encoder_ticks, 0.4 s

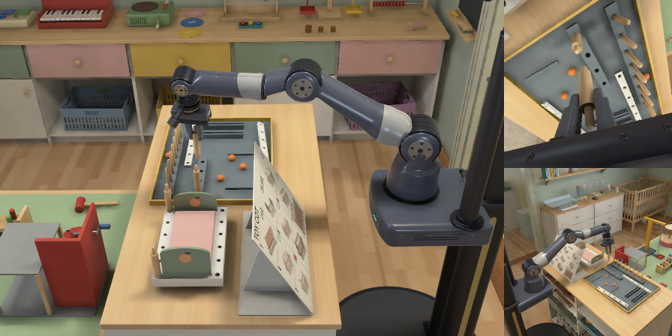R joints 9 68 21 -15 92 -86, 704 -162 218, -5 -25 -97, 97 -23 0, 19. Torso joints 589. Base. Camera 509 1391 1196, 1 -81 -58, -100 0 -2
2153,2822,2285,1880,3093,1067,19,589,0,0,2048

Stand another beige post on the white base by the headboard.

2067,2779,2309,1895,3179,1333,0,589,0,0,2048
